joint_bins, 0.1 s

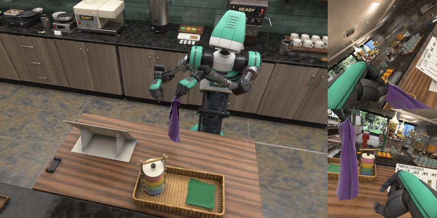R joints -5 43 43 131 60 -81 33, 424 -394 1104, 36 33 -87, 90 -36 24, 16, tips 15 25 124, 16 69 125, 6 43 74, -10 40 66, -21 39 59. L joints 87 -17 -47 65 29 -65 27, 563 -264 1261, 39 -32 -86, -67 54 -51, 0, tips 14 -41 125, 16 -54 126, 6 -45 63, -10 -43 56, -22 -42 51. Torso joints 291. Base. Camera 1593 -157 2103, -73 -13 -67, -19 98 1

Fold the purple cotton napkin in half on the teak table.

127 116 127 129 122 135 138 51 128 128 128 128 128 128 128 128 128 128 128 128 128 128 128 128 128 128 128 128 128 128 0 128 128 128 128 128 128 128 128 128 128 128 128 128 128 128 128 128 128 128
